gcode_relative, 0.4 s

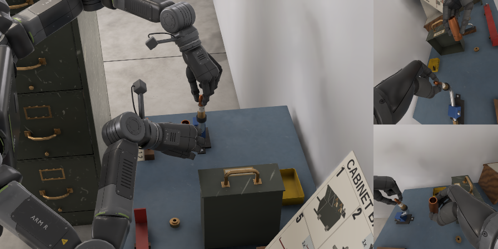R 495 -60 230, 23 68 -70, 95 -32 0, 20, tips 15 29 124, 21 64 125, 4 63 125, -12 59 122, -28 61 110. L 561 108 207, 0 0 -100, -51 86 0, 1, tips 19 -36 124, 16 -59 126, 6 -45 63, -10 -42 56, -22 -42 51. Base. Camera 355 -1179 1185, 10 77 -63, 99 -15 -3

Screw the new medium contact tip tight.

T1 G91 G1 X0.0 Y-0.1 Z0.0 A0.0 B0.0 C0.0 S4.9
T2 G91 G1 X0.0 Y-0.5 Z0.2 A0.4 B0.2 C-42.5 S0.0
T2 M100 (thumb) -1.6 0.8 0.1
